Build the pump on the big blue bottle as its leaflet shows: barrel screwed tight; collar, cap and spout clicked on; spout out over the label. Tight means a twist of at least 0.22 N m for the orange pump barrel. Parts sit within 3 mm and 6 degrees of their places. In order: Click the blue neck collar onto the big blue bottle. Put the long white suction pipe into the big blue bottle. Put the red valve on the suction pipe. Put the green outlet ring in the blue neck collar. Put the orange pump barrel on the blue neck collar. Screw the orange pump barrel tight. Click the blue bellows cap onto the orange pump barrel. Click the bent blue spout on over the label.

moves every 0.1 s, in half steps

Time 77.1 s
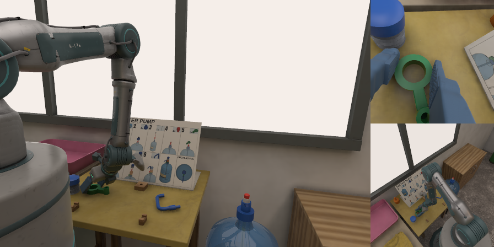C512 R411613458449571549569500572052e446472431

R501484498
R508468494
R522456491500502500500
R554450484499506502500
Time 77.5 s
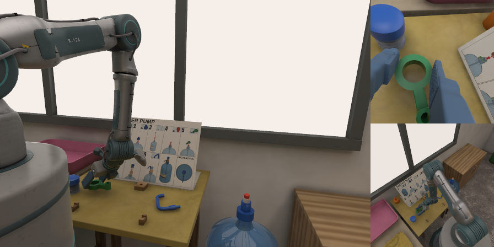C512 R414606457450571550570500571052e448466428

R584450476499510502500
R607456471500520500500
R617464468500528500500
R619472466500534500500
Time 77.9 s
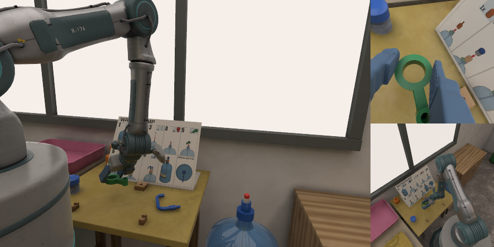C512 R437597451457570557580500559052e462458416

R621476467500538500500
R623478468500542500500
R623482468498542499500
R623484466499542497500
